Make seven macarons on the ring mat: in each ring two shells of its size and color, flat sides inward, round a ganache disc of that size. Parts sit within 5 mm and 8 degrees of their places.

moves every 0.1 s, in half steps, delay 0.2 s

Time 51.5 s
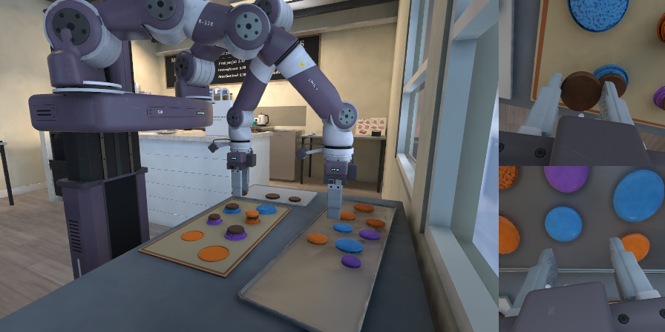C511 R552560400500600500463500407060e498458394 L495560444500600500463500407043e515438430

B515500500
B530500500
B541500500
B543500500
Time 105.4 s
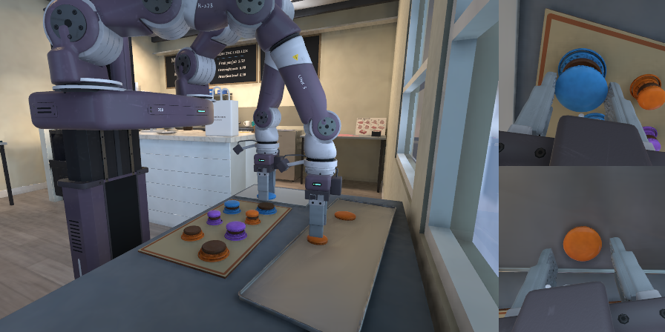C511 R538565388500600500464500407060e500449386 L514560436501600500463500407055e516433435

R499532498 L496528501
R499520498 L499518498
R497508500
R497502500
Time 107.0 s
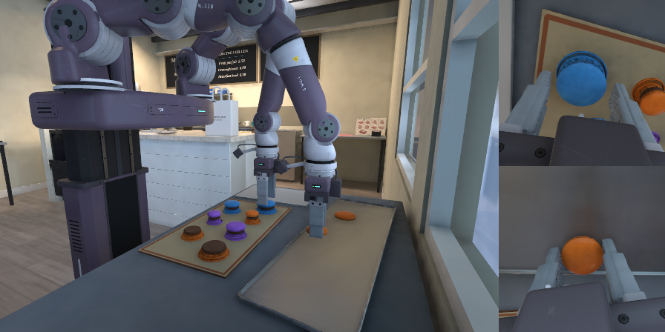C511 R538565387501600500464500407045e500450386 L515562436501600500463500407066e517436434

R410488507 L563494484
R397496508 L573498481
R393500509 L576498481
R390500509 L579498481
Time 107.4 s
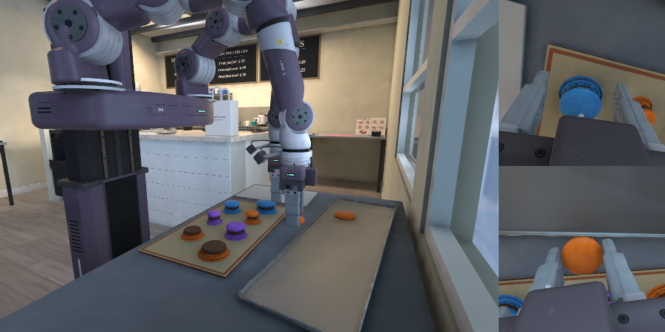C511 R523560389501600500464500407045e497438387 L526559433500600500463500407071e518433437

R389500510 L579500481
R390500509e496490517 L579500481e510514505
R390500509 L579500481e515530505
R390500509 L580504482e519536507
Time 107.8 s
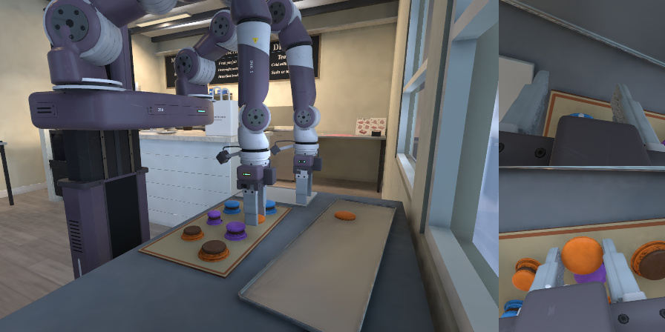C511 R500560391501600500464500407045e493433390 L543559429500600500463500407071e522436439

R390500509 L578510482500498500500e521544503
R399498509 L572510482
R410498507501502502500 L563512484
R433500506 L546512489
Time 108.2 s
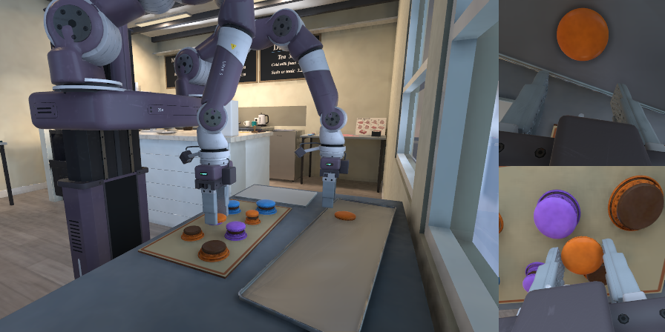C511 R478560393501600500464500407045e492434395 L560561425499600500463500407071e526443440

R456500504 L530510492
R477500501
L502500499
hold
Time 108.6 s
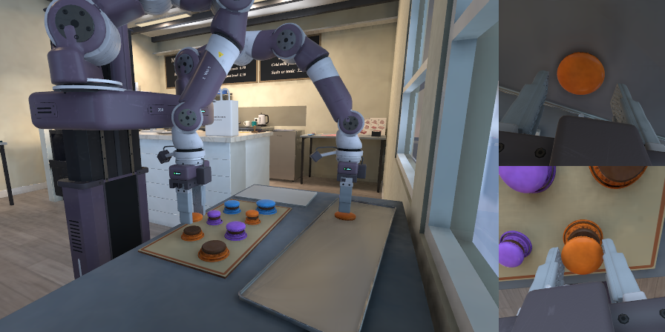C511 R466560394500600500463500407045e491438400 L569563423499600500463500407071e528452440

hold
R498516501 L500518500
R498530501 L501534502
R498530501 L501534502
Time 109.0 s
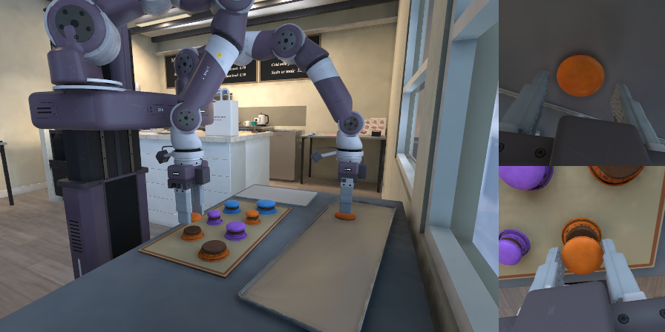C511 R465560394500600500463500407045e491438400 L569563423500600500463500407071e528452440

R500518500 L500520500
R500508500 L499508498
R497502500
hold
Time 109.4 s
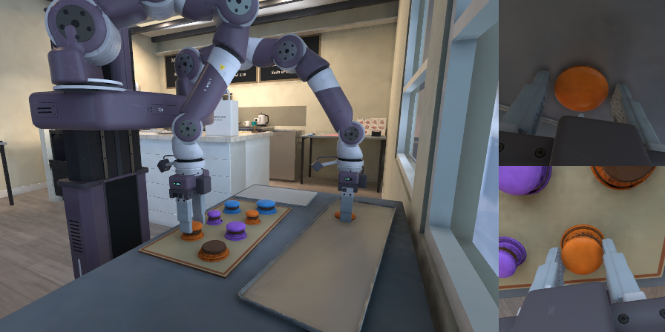C511 R466566394500600500463500407045e492444400 L569570423500600500463500407071e529458440

R497500500500500500511 L497498500500500500483
hold
hold
hold
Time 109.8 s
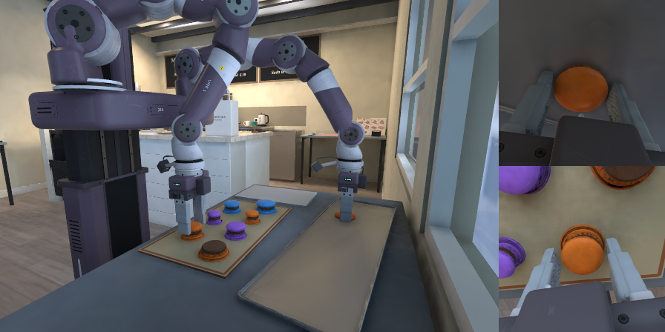C511 R465566394500600500463500407056e492445400 L569570423500600500463500407057e529459440

R499496498 L498494501
R499482498 L497474500
R499470496 L495452497
R498470483 L479448489
R499476466500500500539 L459460478
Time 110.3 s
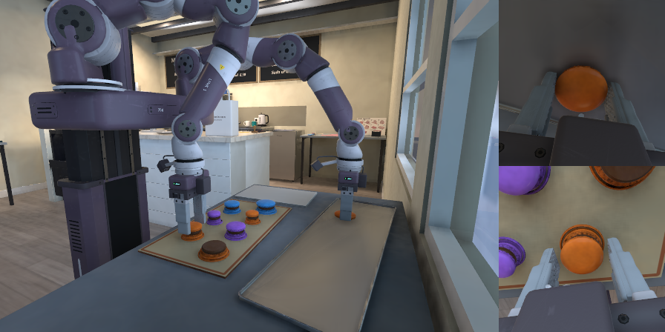C511 R466565394500600500463500407056e492443400 L569568423500600500463500407055e529457440

R504484444 L436476463
R503490425 L418488452
R503492415497498500500 L407496446
R501492411 L403498444
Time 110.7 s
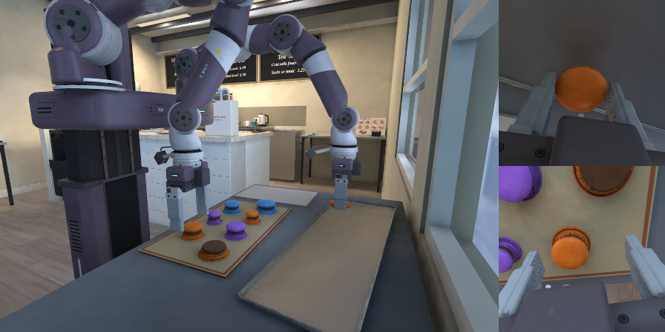C511 R466560387500600500463500407094e492438389 L562560419500600500463500407055e525446437

R497490412e477486377 L400498444500500500500e475490471
R496488413 L399498445
R494486415 L399498443
R491486414 L400500444500502500500
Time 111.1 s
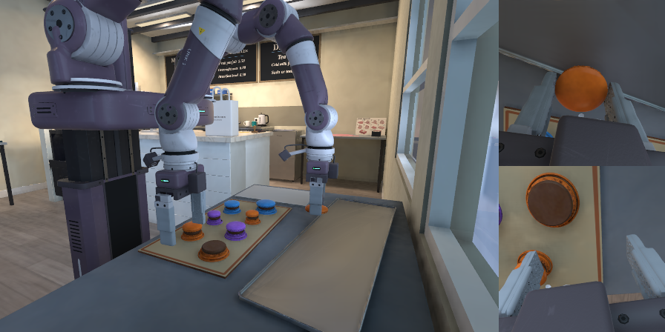C511 R467558370500600501463500407094e489435362 L542560407500600500463500407055e517441426

R490482416 L400498444
R487480418 L400500444
R484478421 L400500444
R482476422 L401500446
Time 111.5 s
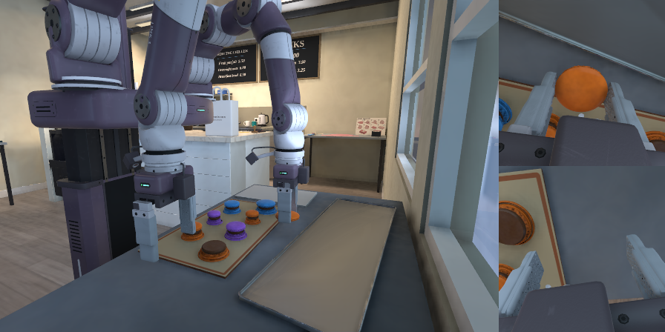C511 R465555352500600501463501407094e478430342 L522560395501600500463501407055e504438415

R481472421 L401498446
R478472424 L401498446
R479472431 L410500449
R480474441 L419500454
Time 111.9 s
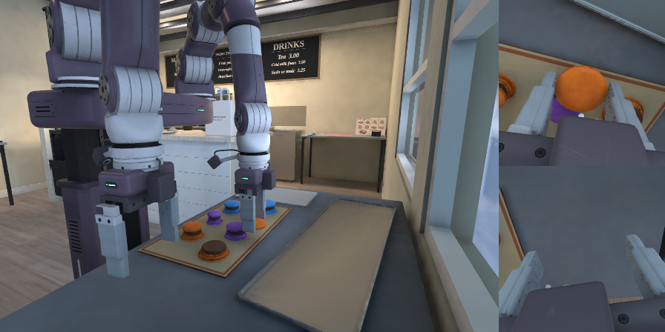C511 R461551335501600501463501407094e464423331 L501560383501600500463501407055e489438406

R484478458 L441500467
R489484472 L460498479
R497492487 L481498490
R499496496 L493500498500500500500
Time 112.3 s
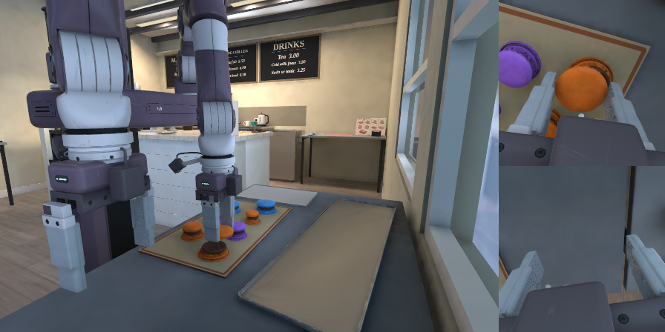C511 R457546323501600500463501407094e455418327 L484560374501600500463501407055e476439400

hold
hold
hold
hold
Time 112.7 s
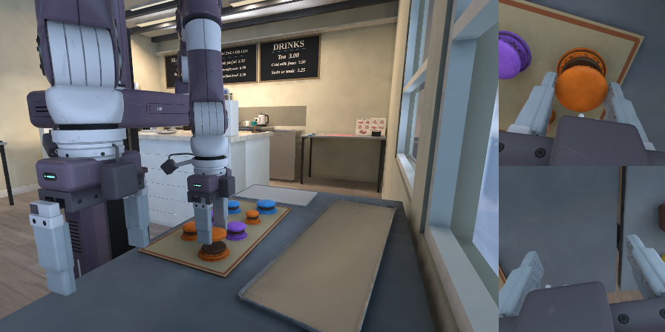C511 R457545321500600500463500407094e453418326 L482560372501600501463501407055e474439400

R500498506 L500496503
L501496504
R500498506
hold
hold
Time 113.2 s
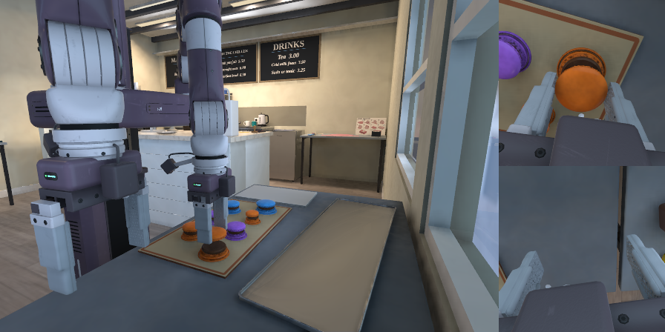C511 R457545321500600500463500407094e453418327 L482560372501600500463501407055e475439400

hold
L498514501
L498528501
L498528501
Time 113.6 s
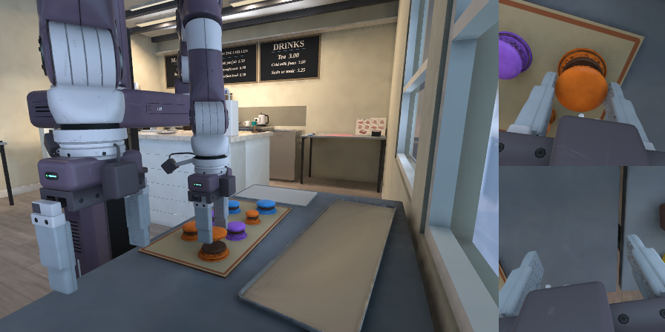C511 R457545321500600500463500407094e454418327 L482560372501600500463501407055e475439400

L498516501
L498506501
L500500503500500500511
L500500503
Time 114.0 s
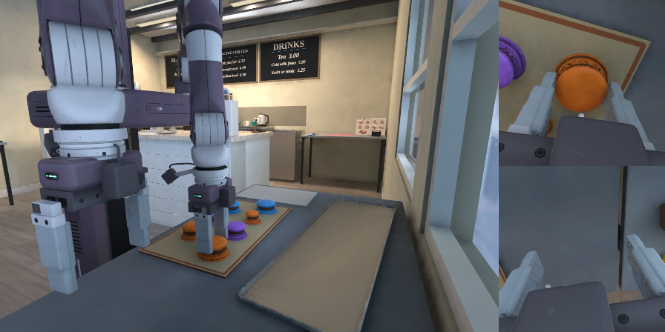C511 R457545321500600500463500407094e454418327 L482565372501600501463501407055e475444399

L498496501
L498484501
L498470501
L500464503
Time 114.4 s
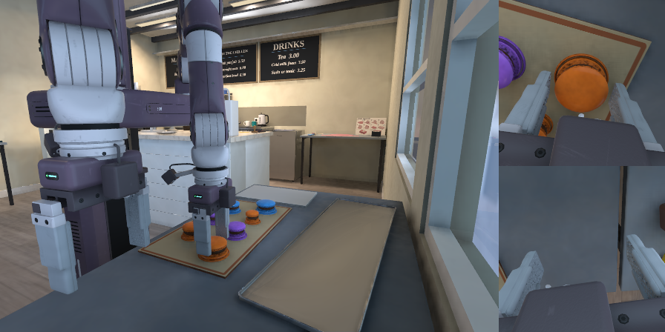C511 R457545321500600500463500407094e454418327 L482565372501600501463501407066e475444399

R500498503 L498466504498500501528
L500472503
L500480503
L498488501
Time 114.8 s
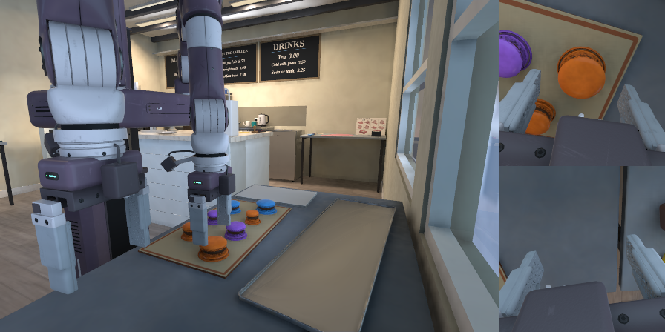C511 R457545321500600500463500407094e454418327 L482558372500600500463500407094e475438400

L498494501
hold
hold
L505498517
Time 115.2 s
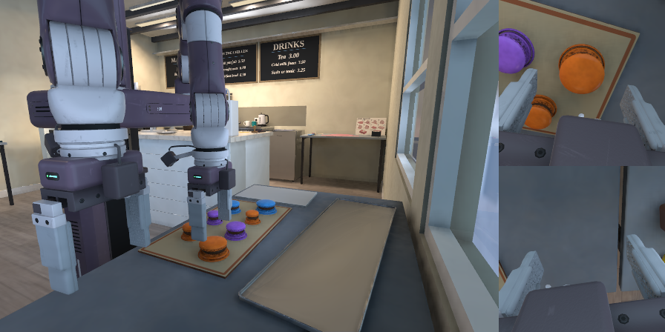C511 R457545321500600500463500407094e454418327 L482556372500600500463500407094e475436401

L513496536
L522492558
L529490576
L534490587
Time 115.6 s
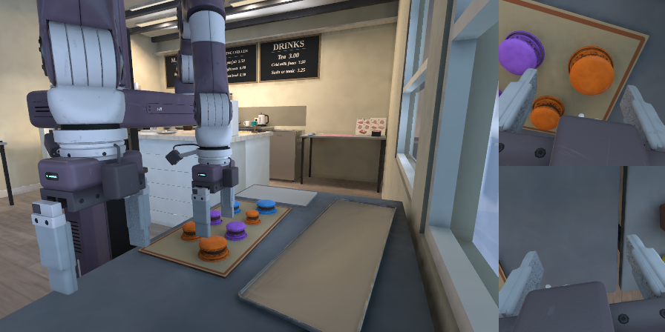C511 R457545321500600500463500407094e454418327 L484556377500600500463500407094e476435402

L537490593
L536488596
L536486596
L536486596500500500500
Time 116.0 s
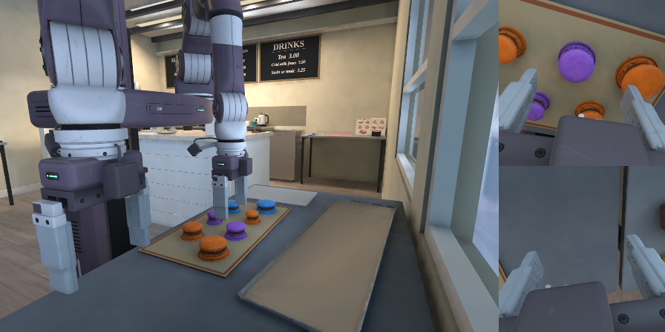C511 R457545321500600500463500407094e454418327 L492554395500600500463500407094e484430408

L536486596
L539486596
L541484595
L539484593
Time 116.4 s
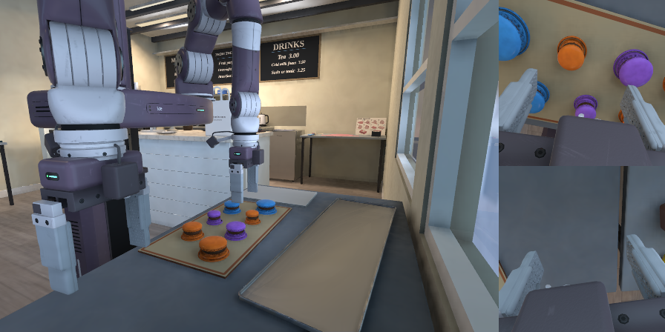C511 R457545321500600500463500407094e454418327 L500552415500600499463499407094e495426418

L539484593
L538484595
L538484595
L541482595
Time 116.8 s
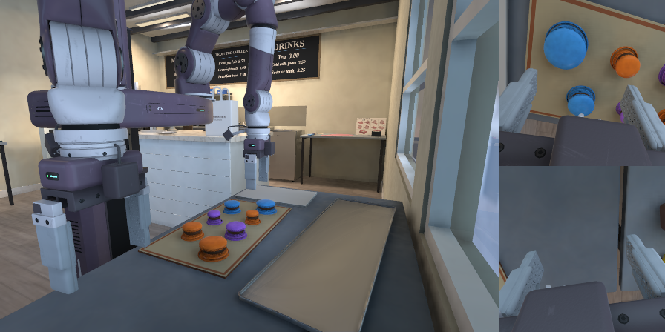C511 R457545321500600500463500407094e454418327 L507549432500600499463499407094e504422435

L538482595
L535484589
L532486576
L526488557
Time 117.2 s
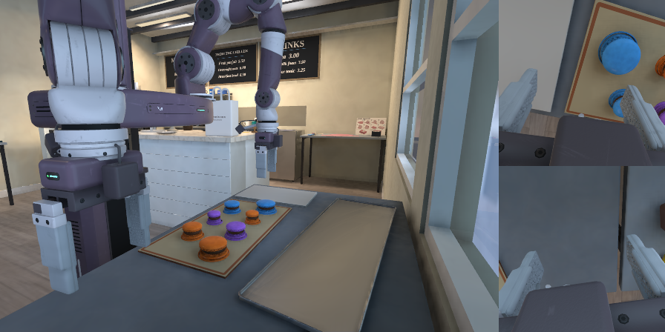C511 R457545321500600500463500407094e454418327 L516545454500600499463499407094e511419453

L518490535
L510494518
hold
hold
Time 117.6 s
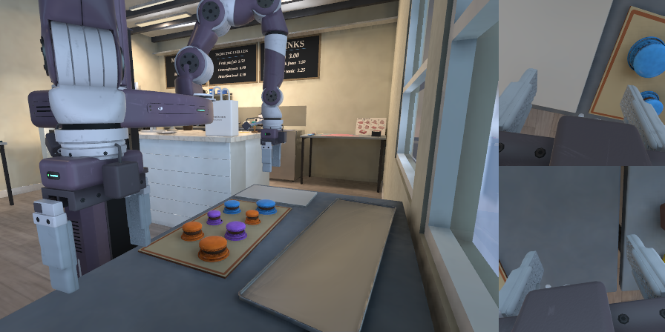C511 R457545321500600500463500407094e454418327 L521543464500600500463500407094e513417465

Le531496499
hold
hold
L478498538e499498533
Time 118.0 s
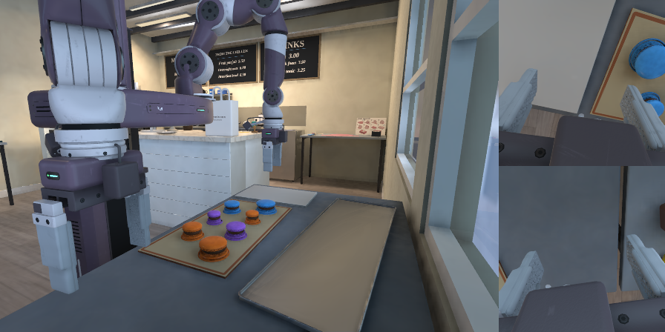C511 R457545321500600500463500407094e454418327 L521543465500600500463500407094e513417466

Re500500500 L454498575e503496567
L446498584
L454500572
L470500542
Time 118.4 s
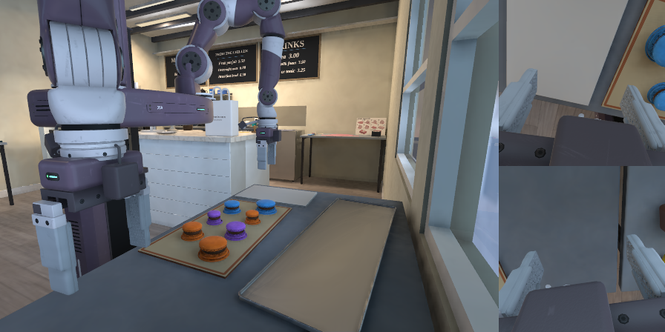C511 R457545321500600500463500407094e454418326 L515543474500600500463500407094e513416472

hold
L498498501
hold
L498498501
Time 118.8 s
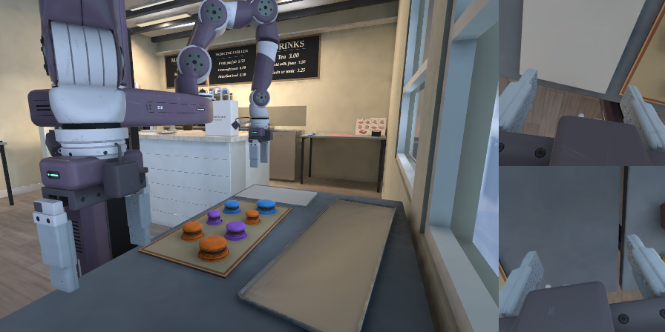C511 R457545322500600500463500407094e454418327 L511543482500600500463500407094e511417482

hold
hold
hold
hold
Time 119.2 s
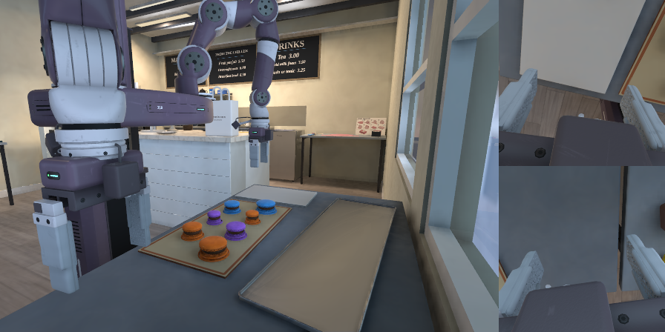C511 R457545321500600500463500407094e454418327 L511543482500600500463500407094e511416482

hold
hold
hold
hold
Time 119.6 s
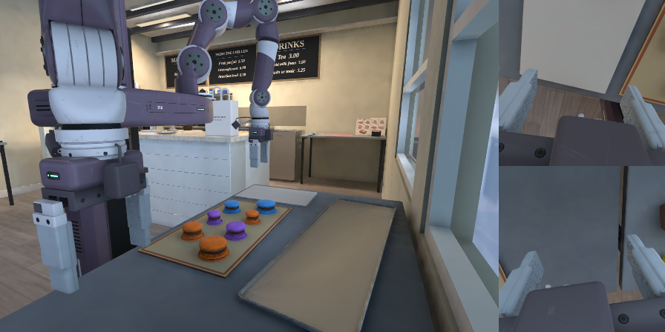C511 R457545321500600500463500407094e454418327 L511543481500600500463500407094e511416482

hold
hold
hold
hold
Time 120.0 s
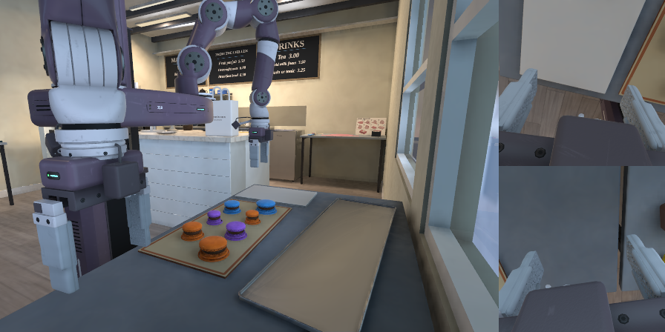C511 R457545321500600500463500407094e454418327 L511543482500600500463500407094e511416482

done
